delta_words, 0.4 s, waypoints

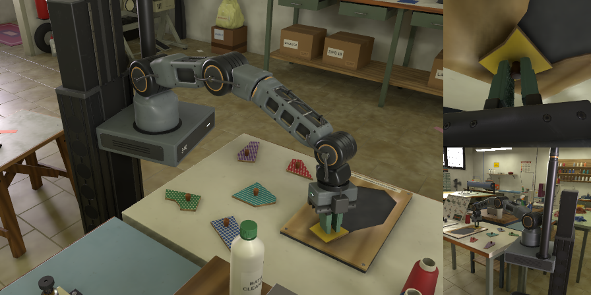R 258 641 761, 4 99 -14, 98 -1 22, 12. Base. Camera 677, 0 50 87, 100 -1 0

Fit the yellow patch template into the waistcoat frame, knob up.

R left 2 down 4 tipaway 0 open 20 B500500500
